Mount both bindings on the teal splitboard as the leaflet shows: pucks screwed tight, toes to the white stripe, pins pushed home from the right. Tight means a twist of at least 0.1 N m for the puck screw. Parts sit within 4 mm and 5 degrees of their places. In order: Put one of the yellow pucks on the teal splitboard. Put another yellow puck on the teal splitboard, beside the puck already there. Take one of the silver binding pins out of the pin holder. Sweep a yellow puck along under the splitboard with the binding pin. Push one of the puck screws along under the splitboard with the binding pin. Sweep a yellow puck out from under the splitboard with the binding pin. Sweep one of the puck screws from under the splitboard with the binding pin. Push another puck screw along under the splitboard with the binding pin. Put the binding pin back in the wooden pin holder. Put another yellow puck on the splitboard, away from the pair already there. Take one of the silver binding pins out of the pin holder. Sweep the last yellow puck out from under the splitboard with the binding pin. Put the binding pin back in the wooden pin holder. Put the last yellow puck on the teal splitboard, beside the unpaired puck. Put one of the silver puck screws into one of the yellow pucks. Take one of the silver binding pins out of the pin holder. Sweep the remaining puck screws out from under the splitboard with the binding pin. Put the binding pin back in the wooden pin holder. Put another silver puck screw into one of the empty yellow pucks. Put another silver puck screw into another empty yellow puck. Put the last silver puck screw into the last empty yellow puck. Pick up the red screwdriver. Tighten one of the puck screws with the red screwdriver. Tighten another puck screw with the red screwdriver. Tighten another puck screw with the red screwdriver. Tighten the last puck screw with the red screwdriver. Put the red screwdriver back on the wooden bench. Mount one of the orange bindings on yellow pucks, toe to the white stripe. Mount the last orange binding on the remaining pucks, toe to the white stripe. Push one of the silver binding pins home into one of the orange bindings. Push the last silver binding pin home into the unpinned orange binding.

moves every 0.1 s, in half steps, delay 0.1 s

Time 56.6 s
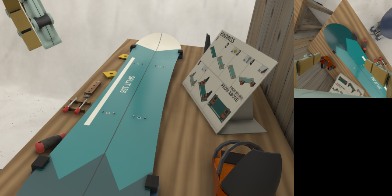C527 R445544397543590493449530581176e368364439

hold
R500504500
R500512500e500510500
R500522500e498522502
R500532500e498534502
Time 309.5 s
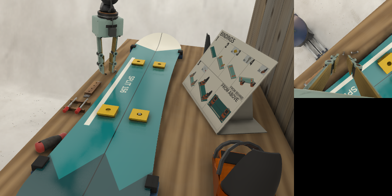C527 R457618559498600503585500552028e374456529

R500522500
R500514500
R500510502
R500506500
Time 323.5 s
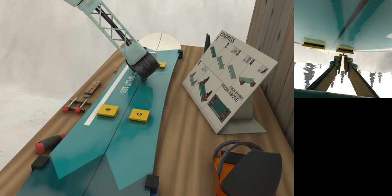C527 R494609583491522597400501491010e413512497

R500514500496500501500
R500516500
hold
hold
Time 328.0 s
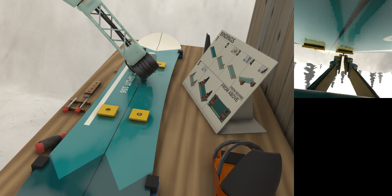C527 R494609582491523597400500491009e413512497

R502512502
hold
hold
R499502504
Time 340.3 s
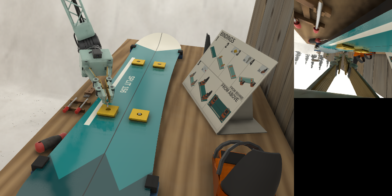C527 R470604461533524409594500534009e392477525

hold
hold
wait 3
R502510502
R502520502
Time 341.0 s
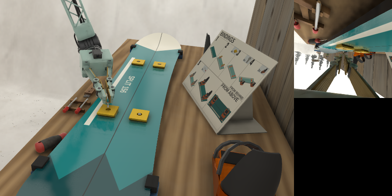C527 R471604461534524409594500535009e393478526

R502522502
R502516500
R502512500
R500510500
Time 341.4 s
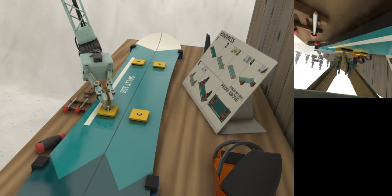C527 R471608462534523409594500534009e395482526

R500506500
hold
hold
hold
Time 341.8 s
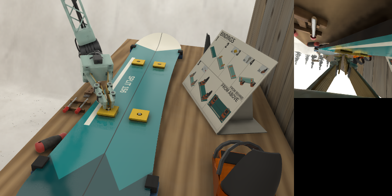C527 R471610462534524409594500535009e395482526

hold
R500500500500500500513
hold
hold
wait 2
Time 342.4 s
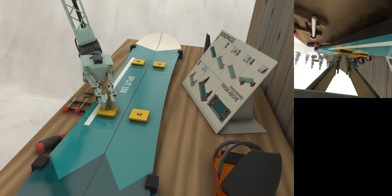C527 R471610462534524409594500535022e395482526

hold
R500496502
R497482508
R494466513
R494458515
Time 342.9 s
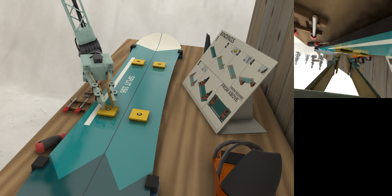C527 R471608462534524409594500535022e394481527

R496462514
R496474510
R497486504
hold
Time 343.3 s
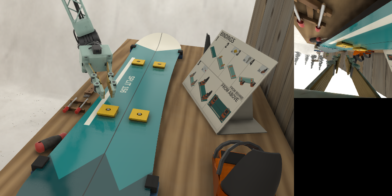C527 R470601465534524409594500535022e390475528

hold
hold
hold
B500497500
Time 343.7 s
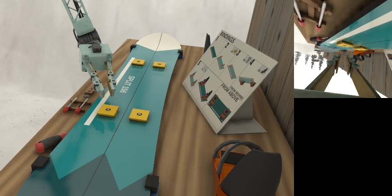C527 R470600465534524409594500535022e390474528

B499488500
R502502500 B499476500
B499464500
B499454500
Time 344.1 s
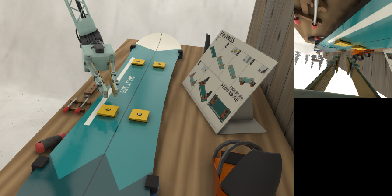C527 R474600464534524409594499535022e394474527

B499446500
B498440500
B498438500
B498439500
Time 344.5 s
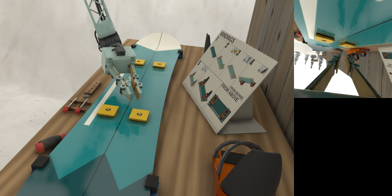C527 R496600460534524409594500535022e416474523

B498443500
B499449500
B499457500
B499467500
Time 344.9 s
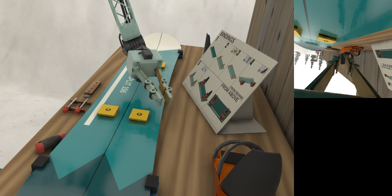C527 R520600456533524409594500534022e440475519

B499479500
hold
hold
hold
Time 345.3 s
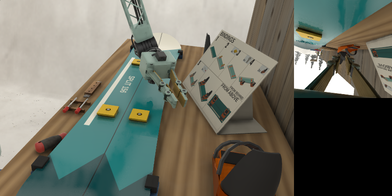C527 R530600454533524409594500534022e450475517

R500500500
hold
hold
R481494491503490519534
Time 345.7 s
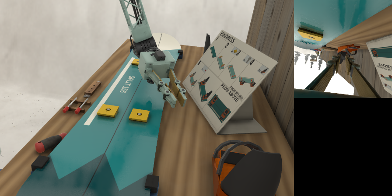C527 R530600455534524409594500535022e450475517

R462488482506480537500
R447482475509472548500
R445488477510468554500
R440486472510466554500
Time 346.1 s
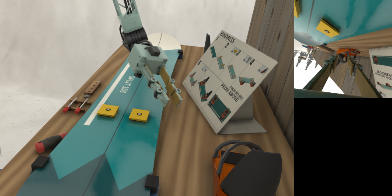C527 R522598451540536416584523549047e442463512

R440486472512464553500
R438486470512462551500
R436488470511460548500
R434490469511458546500
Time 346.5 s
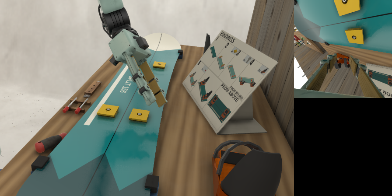C527 R509595445545556430553546571056e425442498

R432492469511456544500
R430492467510454542500
R430496469510452540500
R428498466510450536500
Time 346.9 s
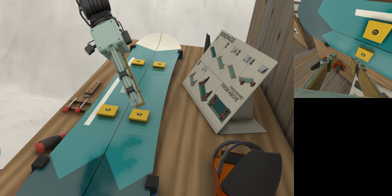C527 R494593439545573449510552585056e405427483

R427498464513452530500
R428502466521470520500
R432504467529488511500
R436506470531498507500
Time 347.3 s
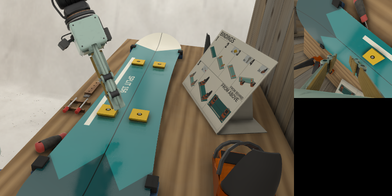C527 R479593432543586471477541588056e388418469

R451506476525502506500
R472508485514502504500
R489512492506504503500
R494512497
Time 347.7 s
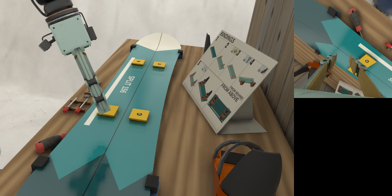C527 R470593428541590485475527593056e378415461

hold
hold
R500502500500500500500
hold
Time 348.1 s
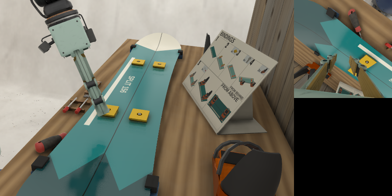C527 R470594428540590485476526593056e379416460

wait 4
R498500500
hold
hold
hold
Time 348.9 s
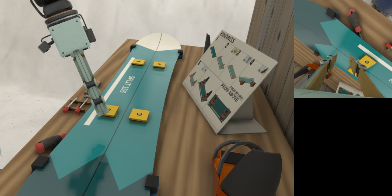C527 R470594428540590485476526594056e379416460

R481506491510504502500
R460510482521506505500
R446512473527502506500
R439516474530496505500
R438520472528486504500
